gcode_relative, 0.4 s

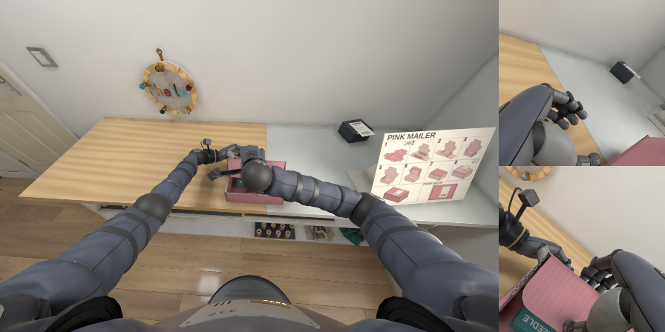R 512 9 174, 31 1 -95, 95 6 31, 48, tips 15 15 125, 21 78 125, 4 78 126, -12 78 122, -28 80 109. L 648 10 67, -31 -90 -31, -94 33 0, 47, tips 15 -16 124, 21 -78 126, 4 -78 125, -12 -78 121, -28 -80 109. Base. Head 0 50. Camera 127 0 632, 64 0 -77, 0 -100 0

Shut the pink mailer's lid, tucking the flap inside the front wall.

T1 G91 G1 X-17.9 Y1.2 Z-35.5 A1.2 B-11.9 C0.3 S46.9
T1 M100 (thumb) 0.5 1.2 -0.2
T2 G91 G1 X0.0 Y0.0 Z0.0 A0.0 B0.0 C0.0 S46.9
